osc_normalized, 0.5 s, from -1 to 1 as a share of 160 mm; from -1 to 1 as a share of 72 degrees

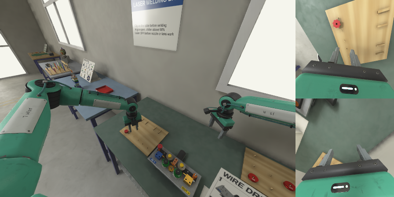R 647 -247 191, 0 -1 -100, 93 37 0, 78. L 600 250 105, 0 -1 -100, 62 -79 1, 36. Base. Camera 143 23 688, 81 22 -55, 26 -96 0

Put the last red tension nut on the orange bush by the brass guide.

[0.000, 0.002, 0.000, 0.000, 0.000, 0.000, -0.42, 0.169, 0.426, -0.136, -0.005, 0.004, 0.248, 0.29, 0.000, 0.000, 0.000]
